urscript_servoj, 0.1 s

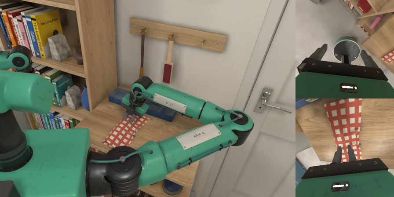R joints 100 73 -93 130 -82 76 87, 458 -275 75, 15 26 -95, -48 -82 -30, 20. L joints 106 38 -85 114 107 -98 78, 485 127 164, 0 0 -100, 0 -100 0, 110. Torso joints 525. Base. Camera -296 -261 744, 80 -10 -59, -9 -99 5
servoj([1.7527, 1.2740, -1.6175, 2.2634, -1.4343, 1.3271, 1.5179]) # right
rq_move(210) # right
servoj([1.8420, 0.6649, -1.4807, 1.9887, 1.8719, -1.7159, 1.3562]) # left
rq_move(0) # left
set_torso([0.525])
set_base([0.000, 0.000, 0.0000])

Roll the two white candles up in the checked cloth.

servoj([1.7806, 1.0738, -1.6401, 2.1877, -1.4303, 1.5093, 1.6448]) # right
servoj([1.8423, 0.6654, -1.4801, 1.9899, 1.8728, -1.7156, 1.3569]) # left
set_base([0.000, 0.000, 0.0002])
